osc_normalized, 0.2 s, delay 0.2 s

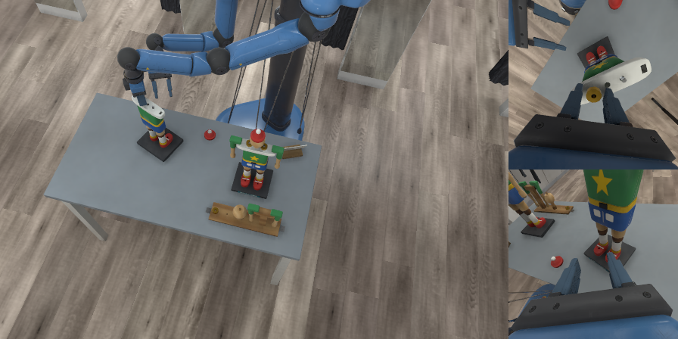R 491 -204 183, 49 67 -56, 81 -59 0, 50. L 616 -160 324, 0 0 -100, 51 86 0, 39. Base. Camera 1070 760 1637, -36 -27 -89, -68 74 5

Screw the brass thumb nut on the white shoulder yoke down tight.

[0.000, 0.000, 0.000, 0.000, 0.000, 0.000, -0.07, 0.000, 0.000, 0.000, 0.000, 0.000, 0.000, 1.00, 0.000, 0.000, 0.000]
